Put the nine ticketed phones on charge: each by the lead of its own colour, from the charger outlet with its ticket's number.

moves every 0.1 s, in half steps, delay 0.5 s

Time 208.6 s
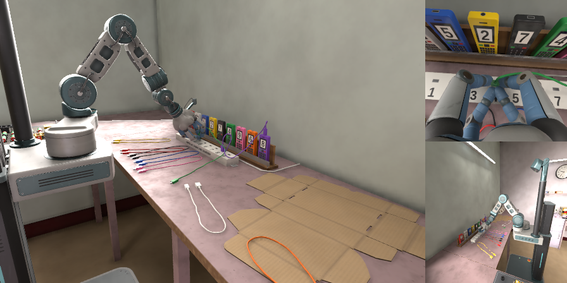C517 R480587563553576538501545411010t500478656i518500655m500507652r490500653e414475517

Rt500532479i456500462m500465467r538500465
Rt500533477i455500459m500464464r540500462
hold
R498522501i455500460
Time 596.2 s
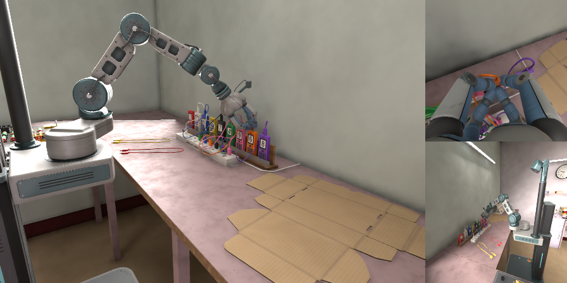C517 R533564522562577512460545420002t500488653i520500659m500509653r491500653e432476504

hold
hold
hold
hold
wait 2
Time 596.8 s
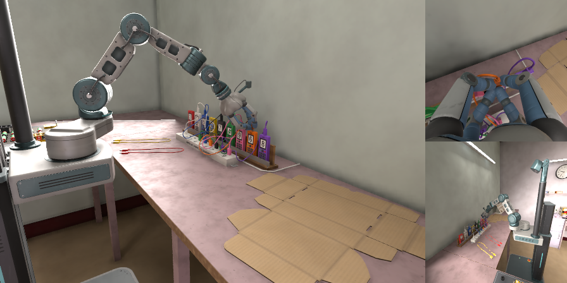C517 R533564522562577512460545420002t500488653i520500659m500509653r491500653e432476504

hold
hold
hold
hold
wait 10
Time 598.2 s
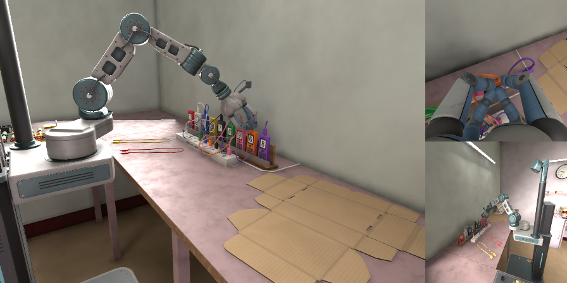C517 R533564522562577512460545420002t500488653i520500659m500509653r491500653e432476504

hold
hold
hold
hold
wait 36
